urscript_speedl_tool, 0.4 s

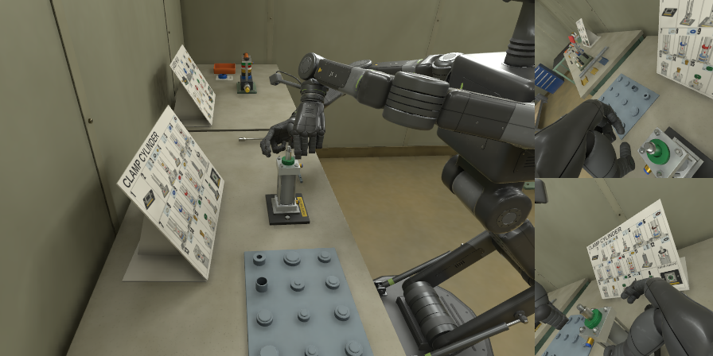R 59 460 891, 8 34 -94, -100 1 -8, 77, tips 15 1 124, 24 93 125, 7 93 125, -10 41 63, -22 40 57. L 94 421 788, 0 100 0, 20 0 98, 5, tips 17 -33 106, 18 -62 108, 7 -44 74, -10 -41 65, -22 -39 60. Base. Camera 614, 1 53 85, 100 -2 0

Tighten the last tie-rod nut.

speedl(in_tool([-0.005, -0.001, -0.020, 0.00, 0.00, 0.00]), a=5) # right
rq_move(52) # right
set_thumb([0.000, 0.002, 0.000]) # right
set_index([0.000, 0.000, 0.000]) # right
set_middle([0.000, 0.000, 0.000]) # right
set_ring([0.000, -0.002, 0.005]) # right
set_little([0.001, -0.002, 0.003]) # right
speedl(in_tool([0.000, -0.001, 0.000, 0.00, 0.00, 0.00]), a=5) # left
rq_move(242) # left
set_thumb([0.000, 0.000, 0.000]) # left
set_index([0.000, 0.000, 0.000]) # left
set_middle([0.000, 0.000, 0.000]) # left
set_ring([0.000, 0.000, 0.000]) # left
set_little([0.000, 0.000, 0.000]) # left
set_base([0.000, 0.000, 0.000])
